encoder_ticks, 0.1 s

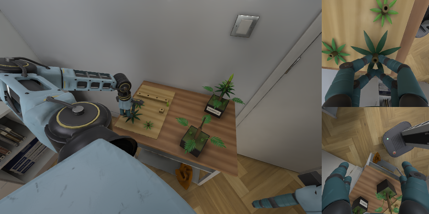R joints 96 52 -87 132 97 -93 -69, 339 -136 249, 0 0 -100, -87 50 0, 112, tips 19 -66 131, 19 66 131, -19 66 131, -19 -66 131. L joints 76 113 -106 119 -102 64 -134, 250 502 73, -3 4 -100, -80 -60 0, 7, tips 19 11 130, 19 -12 131, -19 -4 130, -19 5 130. Torso joints 691. Base. Head 49 50. Camera 103 60 637, 43 49 -76, 75 -66 0
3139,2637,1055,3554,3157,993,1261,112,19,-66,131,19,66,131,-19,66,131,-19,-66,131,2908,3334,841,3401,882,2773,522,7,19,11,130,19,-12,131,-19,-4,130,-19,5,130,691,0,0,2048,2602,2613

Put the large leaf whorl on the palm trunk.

3139,2636,1055,3553,3157,993,1261,112,19,-66,131,19,66,131,-19,66,131,-19,-66,131,2951,3314,935,3520,907,2916,638,0,19,-7,120,19,18,113,-19,23,111,-19,-21,111,691,0,0,2048,2602,2613
